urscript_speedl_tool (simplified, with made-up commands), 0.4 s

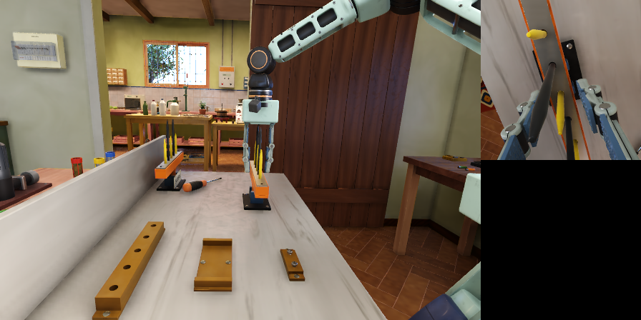R 55 175 719, 0 100 0, -100 0 -3, 44. Base. Camera 293, 1 22 98, 100 -3 0

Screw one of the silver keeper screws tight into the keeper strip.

speedl(in_tool([0.119, 0.000, -0.056, 0.00, 0.00, 0.00]), a=5)
rq_move(173)
set_base([0.000, 0.000, 0.000])
